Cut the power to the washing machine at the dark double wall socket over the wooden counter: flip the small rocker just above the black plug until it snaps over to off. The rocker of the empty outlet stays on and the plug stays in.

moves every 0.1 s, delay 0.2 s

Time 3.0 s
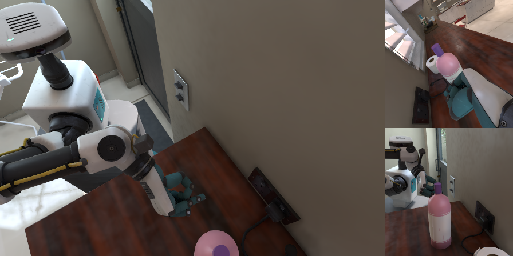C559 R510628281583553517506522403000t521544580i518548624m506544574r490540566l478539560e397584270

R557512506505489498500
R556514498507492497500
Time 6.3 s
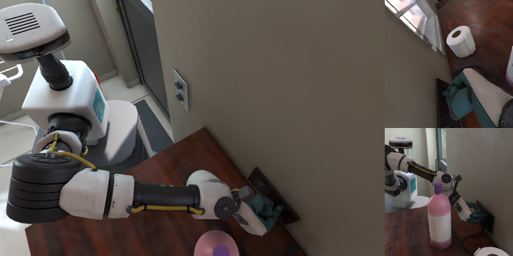C559 R555650277583541537523537410000t521544580i517549625m506544574r490540566l478539560e440588277

R510490506i500497499
R510490505
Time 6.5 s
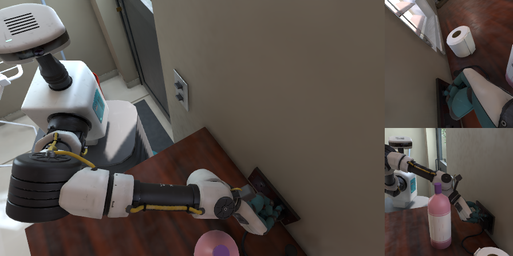C559 R555649277583542537522537410000t521544580i517551625m506544574r490540566l478539560e440587278

R510489505
R506494505
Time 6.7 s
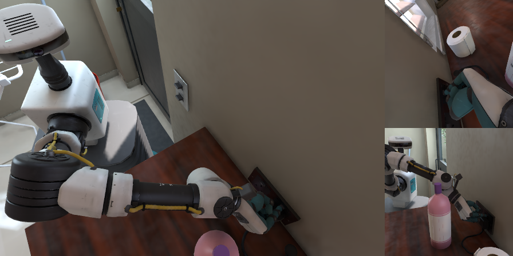C559 R555648278583542537522537410000t521544580i516553626m506544574r490540566l478539560e440587278

R502495504
Ri501492498
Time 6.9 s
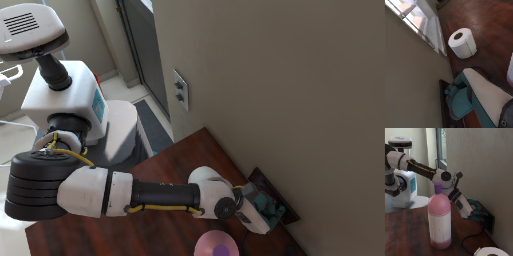C559 R556646277583541537522536410000t521544580i516554626m506544574r490540566l478539560e440587278

Ri501490497
Ri502489497
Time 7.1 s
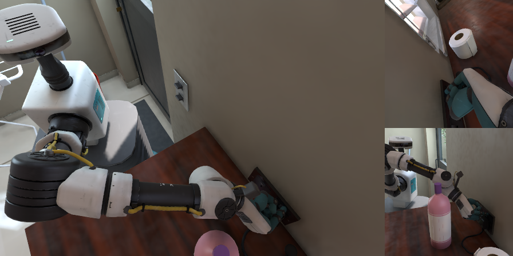C559 R557645277583541537522536410000t521544580i516555627m506544574r490540566l478539560e439587277

R501498504i502488496
Ri502487496
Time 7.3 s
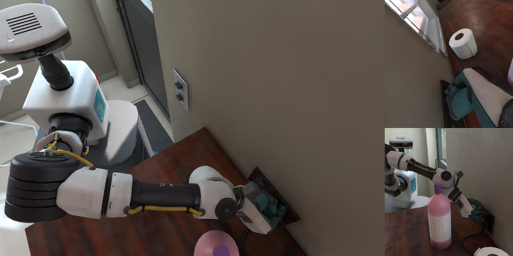C559 R557645277583541537522536410000t521544580i516555626m506544574r490540566l478539560e439587277

R499497504i502487496
R495495502i502487496
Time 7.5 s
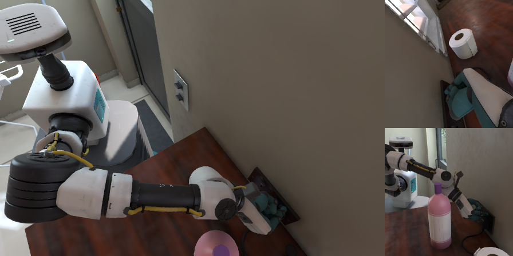C559 R557645277583541537522536410000t521544580i516553626m506544574r490540566l478539560e439587277

R490491500i502490496
R486487498i501495498
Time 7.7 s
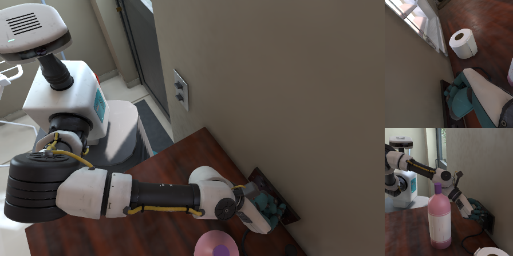C559 R556645278583541538523536410000t521544580i518545623m506544574r490540566l478539560e438587277

R484484499i499503501
R483481502i499505502
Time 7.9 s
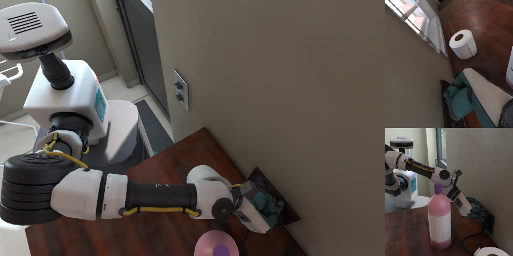C559 R554643277583541538523536410000t521544580i518542623m506544574r490540566l478539560e435587275

R484481506
R486481507
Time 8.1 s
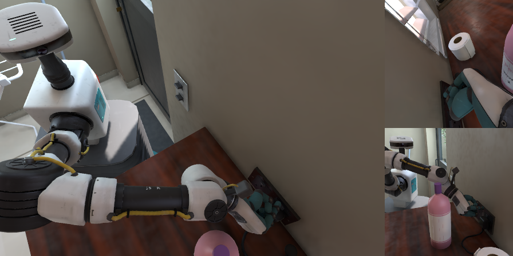C559 R551640277583541538523537410000t521544580i518545624m506544574r490540566l478539560e431586273

R489483508
R492486506
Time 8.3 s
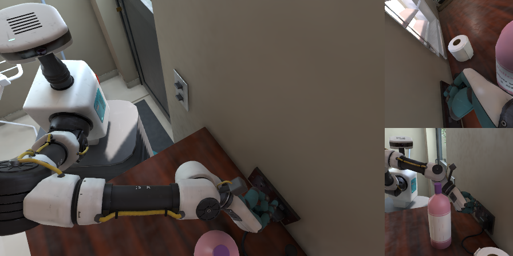C559 R548636278583541538523537410000t521544580i517547624m506544574r490540566l478539560e428585273

R494490505
hold
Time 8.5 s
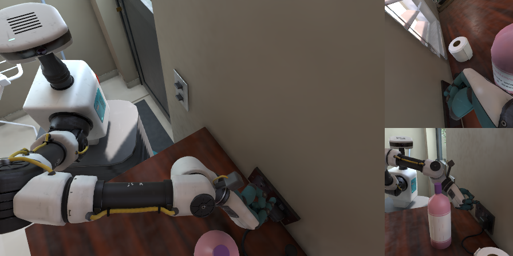C559 R547633279583541538523537410000t521544580i517547624m506544574r490540566l478539560e426585273

hold
hold
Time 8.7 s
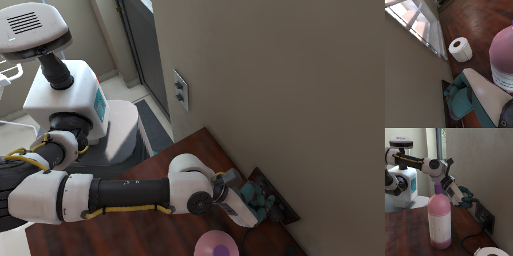C559 R546632280583541538523537410000t521544580i517547624m506544574r490540566l478539560e425584273

hold
hold
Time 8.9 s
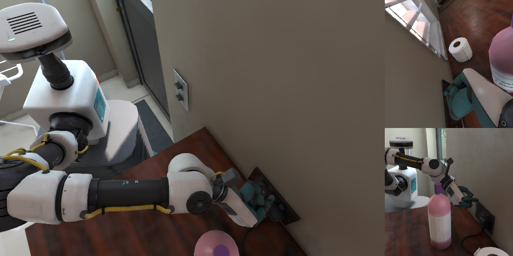C559 R546632280583541538523537410000t521544580i517547624m506544574r490540566l478539560e425584273

hold
hold
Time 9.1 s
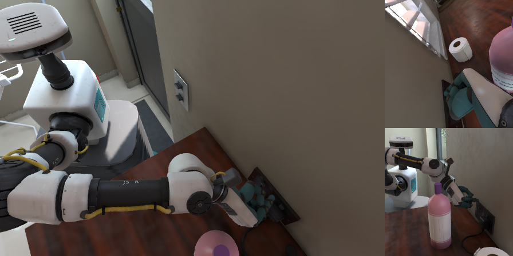C559 R546632280583541538523537410000t521544580i517547624m506544574r490540566l478539560e425584273

hold
hold
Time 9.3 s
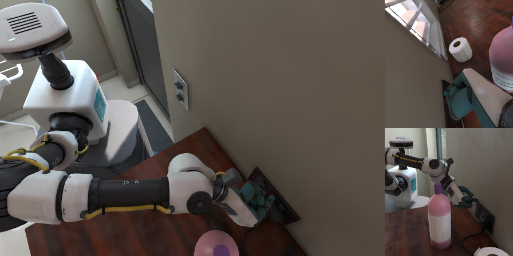C559 R546632280583541538523537410000t521544580i517547624m506544574r490540566l478539560e425584273

hold
hold
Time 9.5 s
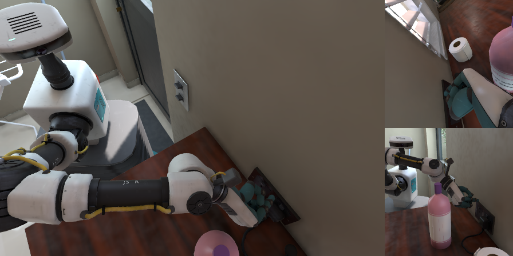C559 R546632280583541538523537410000t521544580i517547624m506544574r490540566l478539560e425584273

done
